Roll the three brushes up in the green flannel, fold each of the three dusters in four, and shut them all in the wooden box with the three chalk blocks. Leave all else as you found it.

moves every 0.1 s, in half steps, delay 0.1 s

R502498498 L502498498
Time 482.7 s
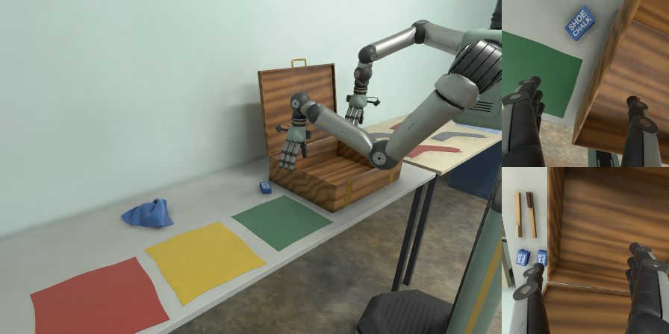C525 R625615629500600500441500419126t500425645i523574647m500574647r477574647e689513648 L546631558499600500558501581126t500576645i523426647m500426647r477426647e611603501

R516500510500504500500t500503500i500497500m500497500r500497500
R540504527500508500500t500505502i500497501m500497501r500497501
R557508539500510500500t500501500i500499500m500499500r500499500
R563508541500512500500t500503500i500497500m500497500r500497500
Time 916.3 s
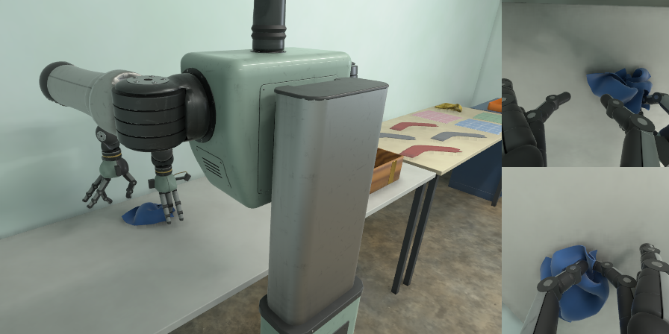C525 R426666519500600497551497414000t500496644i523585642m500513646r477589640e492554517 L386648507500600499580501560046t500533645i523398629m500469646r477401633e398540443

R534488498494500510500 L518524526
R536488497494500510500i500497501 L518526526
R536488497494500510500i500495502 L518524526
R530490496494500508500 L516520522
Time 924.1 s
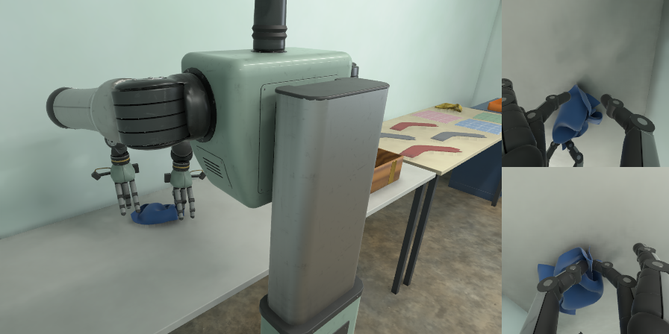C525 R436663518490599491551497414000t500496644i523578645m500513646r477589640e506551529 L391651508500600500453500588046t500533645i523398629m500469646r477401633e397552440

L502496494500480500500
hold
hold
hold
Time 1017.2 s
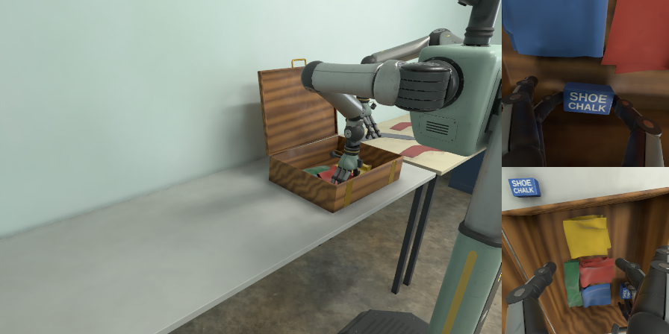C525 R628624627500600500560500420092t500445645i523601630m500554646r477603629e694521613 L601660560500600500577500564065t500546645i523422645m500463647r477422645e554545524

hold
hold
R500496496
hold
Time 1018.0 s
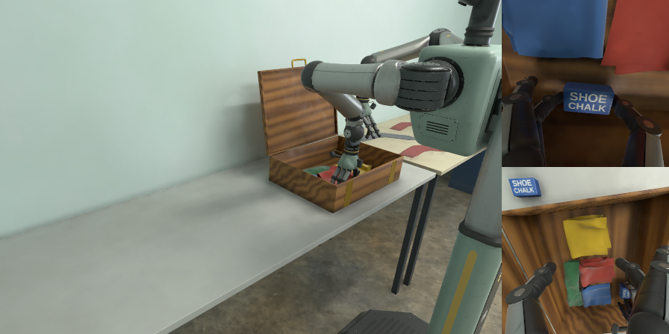C525 R628624627500600500560500420092t500445645i523601630m500554646r477603629e694521613 L601661560500600500577500564065t500546645i523422645m500463647r477422645e554545524

L500506498
L500504498
L500504498
L500504496
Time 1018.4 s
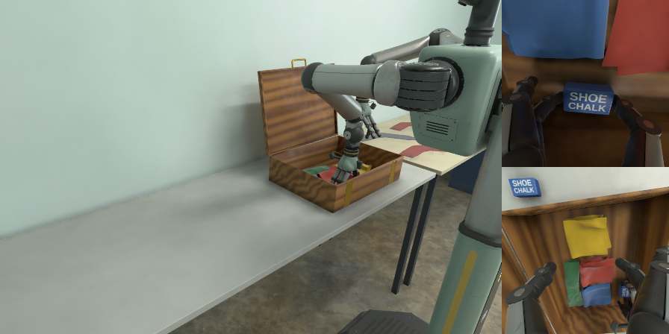C525 R628624627500600500560500420092t500445645i523601630m500554646r477603629e694521613 L600662560500600500577500564065t500546645i523422645m500463647r477422645e554546524

L500506496
L500504498
L502504498
L502504498
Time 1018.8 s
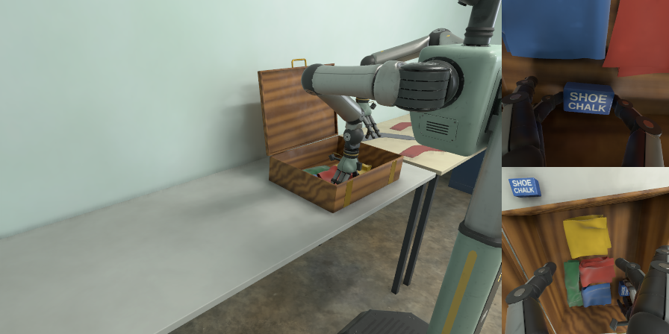C525 R628624627500600500560500420092t500445645i523601630m500554646r477603629e694521613 L600664560500600500577500564065t500546645i523422645m500463647r477422645e554547524

L500506498
L500504496
L500504496
L500506498
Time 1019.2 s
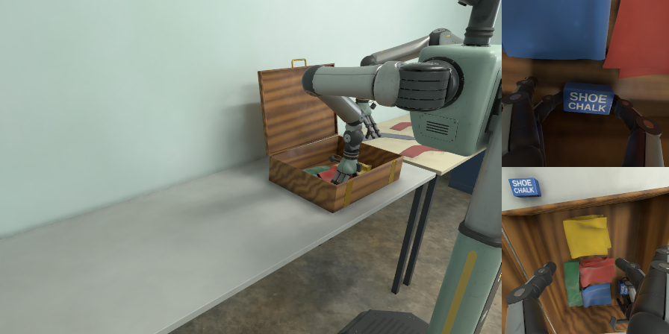C525 R628624627500600500560500420092t500445645i523601630m500554646r477603629e694521613 L601665560500600500577500564065t500546645i523422645m500463647r477422645e555548524

L500506498
L500504498
L500504496
hold
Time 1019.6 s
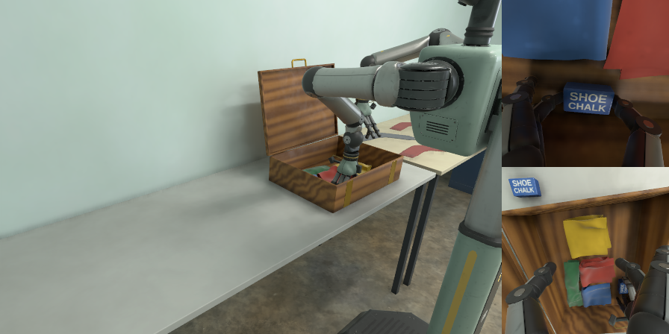C525 R628624627500600500560500420092t500445645i523601630m500554646r477603629e694521613 L601667560500600500577500564065t500546645i523422645m500463646r477422645e555549524

L500498498
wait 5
Lt500490499m500514498
Lt500496500m500505500
Lt500501500m500499500
hold
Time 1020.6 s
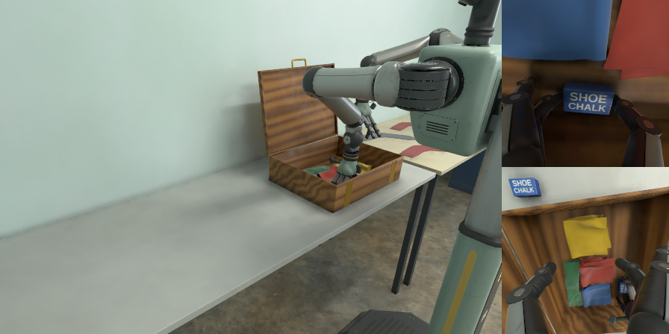C525 R628624627500600500560500420092t500445645i523601630m500554646r477603629e694521613 L601667560500600500577500564067t500547645i523422645m500462647r477422645e555549524

Lt500501500
Lt500501500m500499500
Lt500503501m500498500
L500498496t500509501i500493496m500492500r500493497
Lt500512500i500486492m500490500r500485491
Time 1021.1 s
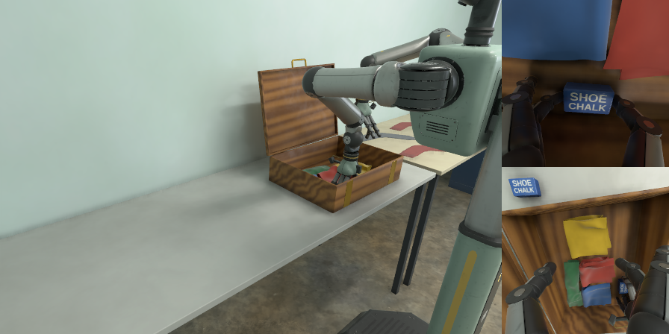C525 R628624627500600500560500420092t500445645i523601630m500554646r477603629e694521613 L601667560500600500577500564071t500549646i523422645m500460647r477422645e555549524

Li500486492m500488500r500484491
Lt500507499i500487491r500487491
Lt500503499i500488492r500489492
Li500490493r500493494
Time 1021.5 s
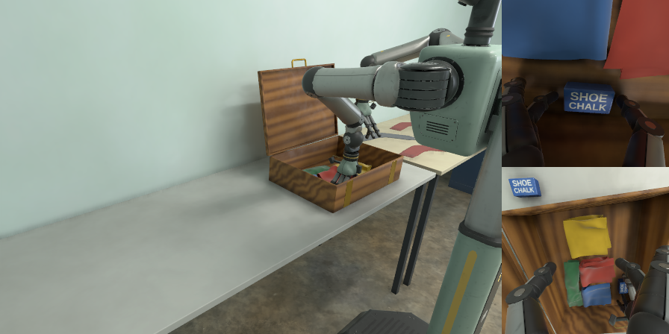C525 R628624627500600500560500420092t500445645i523601630m500554646r477603629e694521613 L601667560500600500577500564092t500559646i523408637m500449647r477406636e555549524

Lt500499499r500494495
Lt500498500i500497497
L500496498t500498500i500499499
L500478498t500497500i500497498
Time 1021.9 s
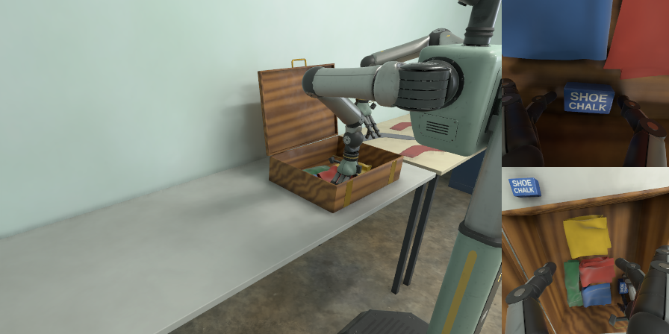C525 R628624627500600500560500420092t500445645i523601630m500554646r477603629e694521613 L601667560500600500577500564094t500559645i523400631m500447647r477398630e555549524

L498458498t500497500
L498446498t500496500i500498498
L498444498
L496444498
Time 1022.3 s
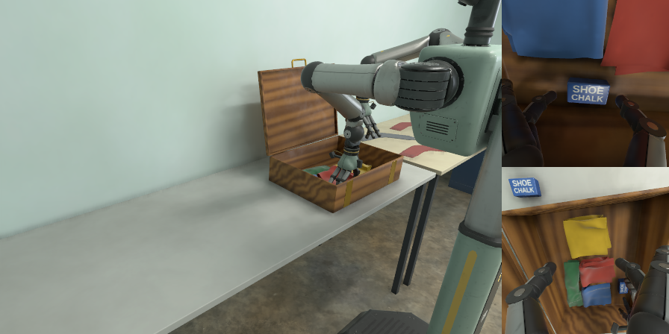C525 R628624627500600500560500420092t500445645i523601630m500554646r477603629e694521613 L601658560500600500577500564091t500556645i523397629m500447647r477398629e553542523

L496442498
L492440498
L488440496
L484440492
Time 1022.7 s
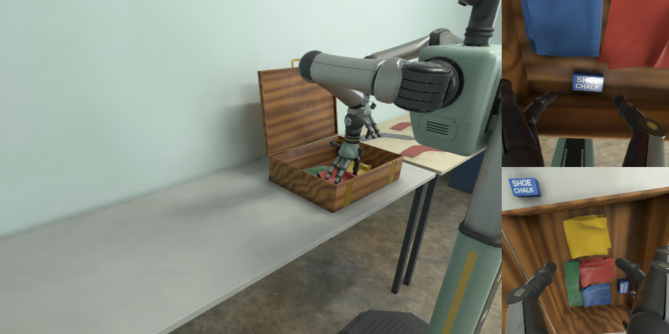C525 R628624627500600500560500420092t500445645i523601630m500554646r477603629e694521613 L599647560500600500577500564090t500555645i523397629m500447647r477398629e551536522

L476440488
L470446482500496500500
L462456475500492500500
L454464467500490500500
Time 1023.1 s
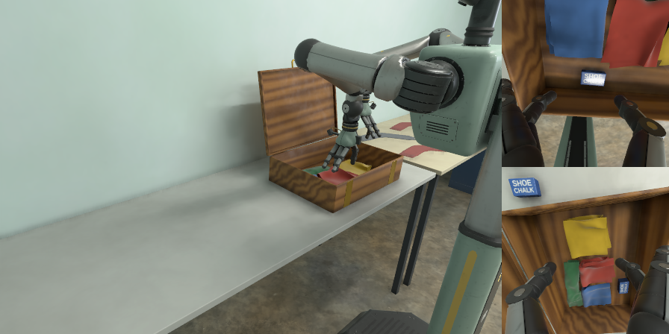C525 R628624627500600500560500420092t500445645i523601630m500554646r477603629e694521613 L594633558500600501576500565090t500555645i523397629m500447647r477398629e544526514

L447470461498486500500
L443476455498486500500e459478447
L441478453500486500500
L441480451500484500500
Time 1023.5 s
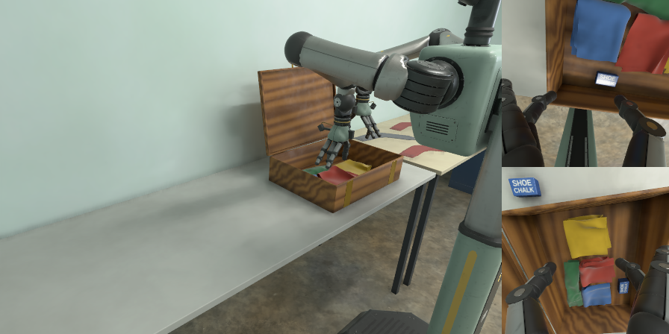C525 R628624627500600500560500420092t500445645i523601630m500554646r477603629e694521613 L584628551500600500570500571090t500555645i523397629m500447647r477398629e537522506

L441480451500484500500
L441478453500486500500
L443480455498486502500
L462488469498490502500
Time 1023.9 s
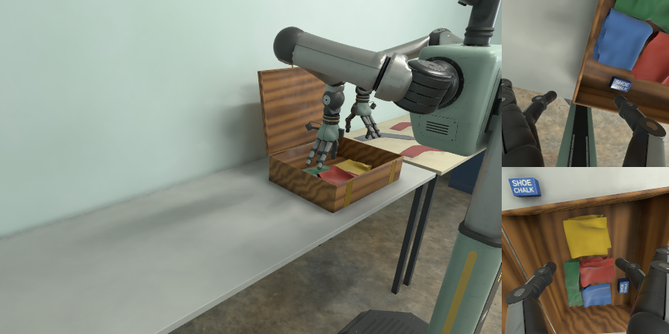C525 R628624627500600500560500420092t500445645i523601630m500554646r477603629e694521613 L571623541500600501561499579090t500555645i523397629m500447647r477398629e528519490

hold
L500498498500500500500
hold
hold
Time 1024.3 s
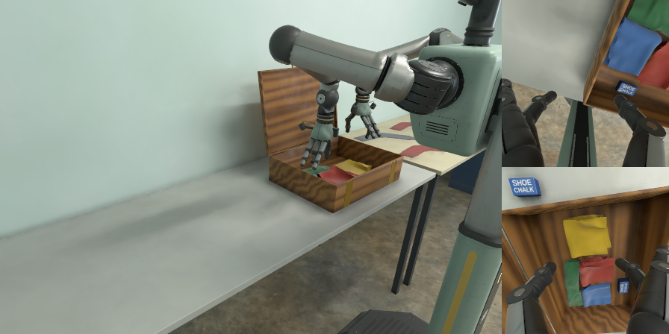C525 R628624627500600500560500420092t500445645i523601630m500554646r477603629e694521613 L566622537500600500558500582090t500555645i523397629m500447647r477398629e525519485

B503493500
B509481499
B516467499
B520456499
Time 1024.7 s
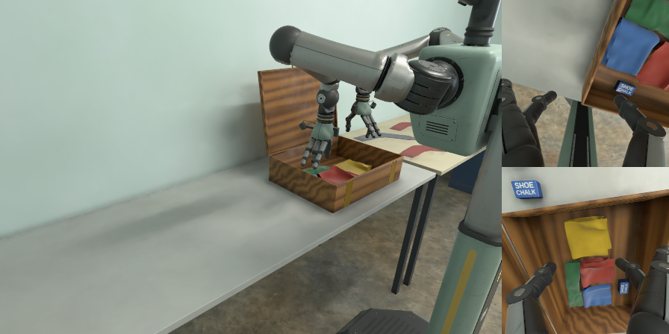C525 R630623631501600501559500420092t500445645i523601630m500554646r477603629e697521621 L568622540500600501558499581090t500555645i523397629m500447647r477398629e529519493

B523450498
B523449498
B521455499
B516466499
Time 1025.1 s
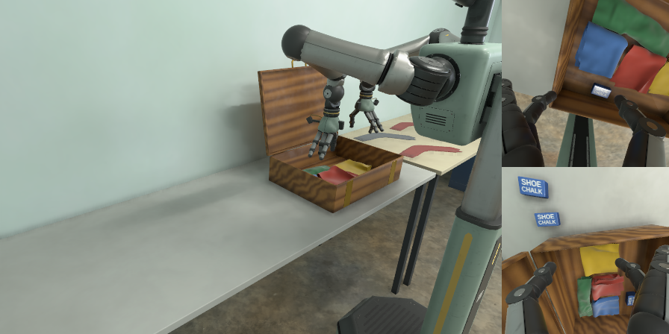C525 R640625652500600500559500419092t500445645i523601630m500554646r477603629e706521637 L578622562500600500558500581090t500555645i523397629m500447647r477398629e537519510

B510479499
hold
hold
hold
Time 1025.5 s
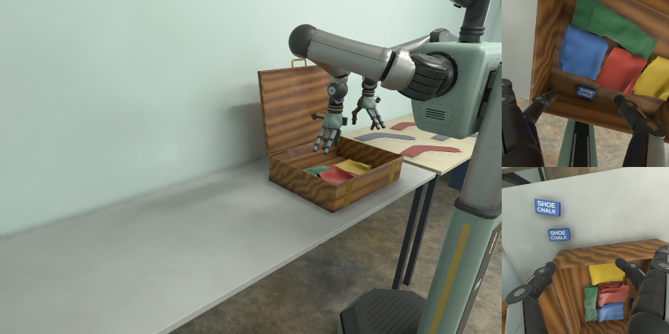C525 R645624661500600500559500419092t500445645i523601630m500554646r477603629e711520647 L583622572500600500559500581090t500555645i523397629m500447647r477398629e541519519

hold
hold
hold
hold
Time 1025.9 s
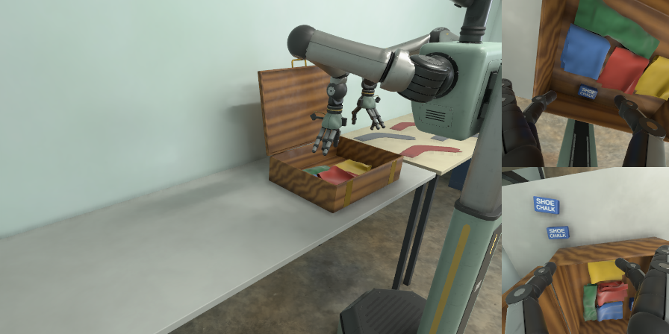C525 R645624661500600500559500419092t500445645i523601630m500554646r477603629e711521647 L582622571500600500559500581090t500555645i523397629m500447647r477398629e541519520

hold
hold
hold
R496506516500502502500
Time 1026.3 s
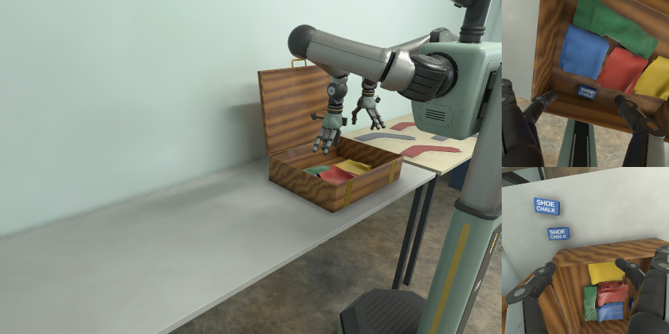C525 R645624661500600500559500419092t500445645i523601630m500554646r477603629e711521647 L582622571500600500559500581090t500555645i523397629m500447647r477398629e541519520

R493514536498504502500
R491518544496504504500
R489516542498504504500
R491518540498506504500
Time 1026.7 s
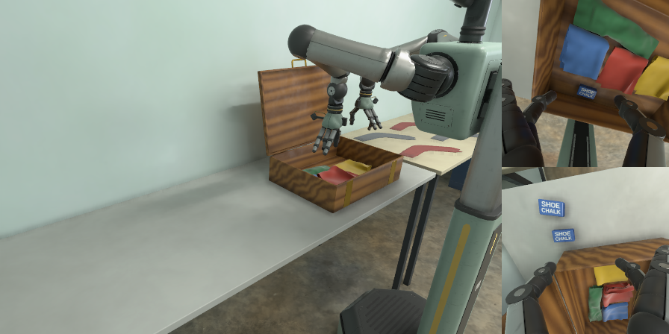C525 R643627668498600498557499418092t500445645i523601630m500554646r477603629e708524647 L582622571500600500559500581090t500555645i523397629m500447647r477398629e541519520

R489518536498506504500
R488524530
R488528526500502502500
R488534522
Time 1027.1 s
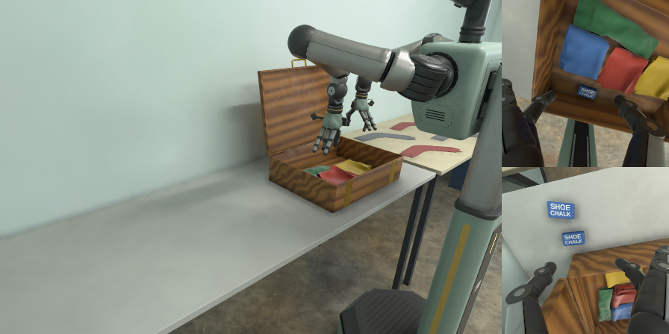C525 R641632676496600497554499416092t500445645i523601630m500554646r477603629e703528648 L582622571500600500559500581090t500555645i523397629m500447647r477398629e541519520

R486536518
R486538514e470540500
R488538512
R494524506
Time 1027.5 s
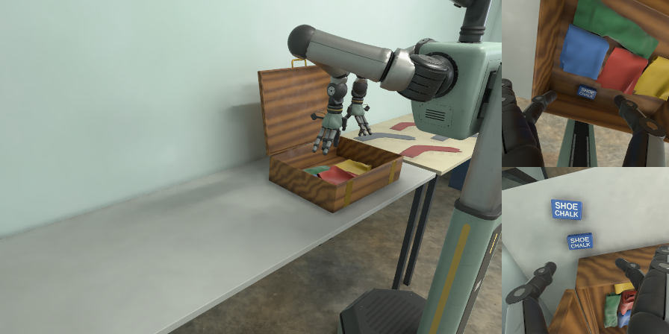C525 R638639680496600496554499416092t500445645i523601630m500554646r477603629e698533648 L582622571500600500559500581090t500555645i523397629m500447647r477398629e541518520

R498506500
hold
hold
hold
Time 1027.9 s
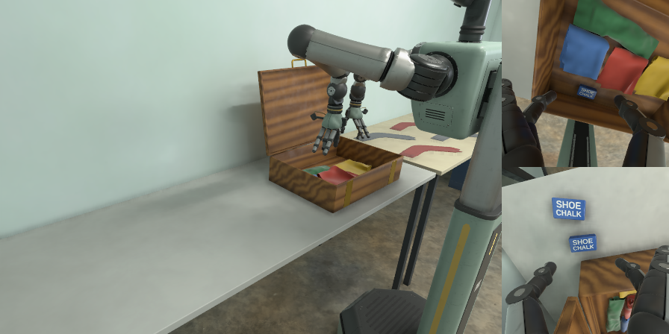C525 R637643681496600497554499416092t500445645i523601630m500554646r477603629e696536648 L582622571500600500559500581090t500555645i523397629m500447647r477398629e541518520

R500498498
R498510500
R496532500500498498500
R496546500502496498500
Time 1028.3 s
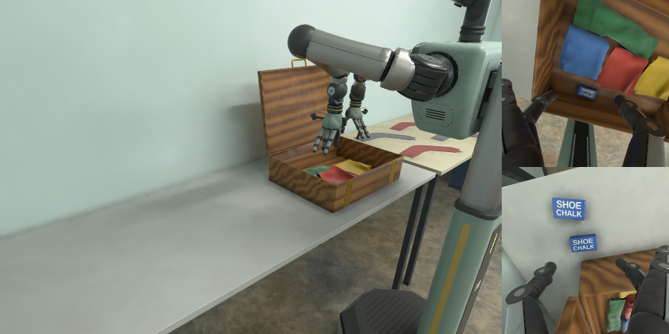C525 R637645682496600497554499416092t500445645i523601630m500554646r477603629e694538647 L582622571500600500559500581090t500555645i523397629m500447647r477398629e541518520

R494548500502496498500
R496546500
R496546498502498500500
R498544498
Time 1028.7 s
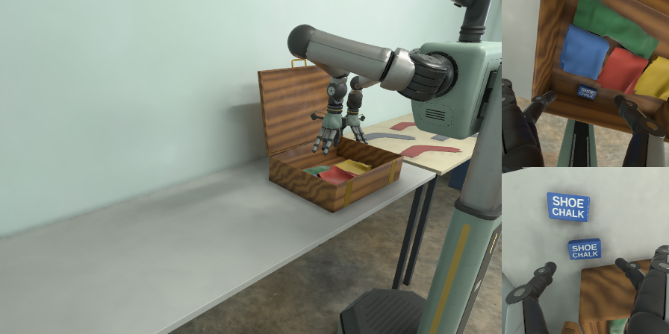C525 R636656682498600497556499417092t500445645i523601630m500554646r477603629e689545646 L582622571500600500559500581090t500555645i523397629m500447647r477398629e541518520

R500542498
R502540498500500500500
R502540498
R500532498
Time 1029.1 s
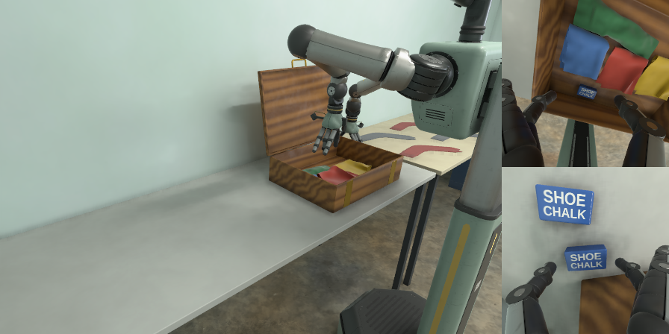C525 R635664682498600497556499417092t500445645i523601630m500554646r477603629e687550645 L582622571500600500559500581090t500555645i523397629m500447647r477398629e541518520

hold
hold
hold
hold
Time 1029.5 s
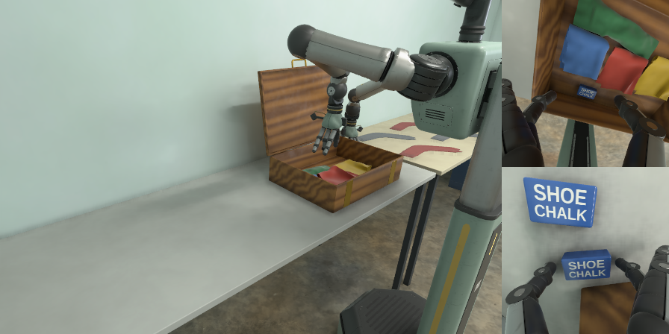C525 R635668682498600497556499417092t500445645i523601630m500554646r477603629e685553644 L582622571500600500559500581090t500555645i523397629m500447647r477398629e541518520

Rt500504499m500497500
Rt500507499m500494500
Rt500510499m500491500
Rt500510500m500489500
Rm500488500
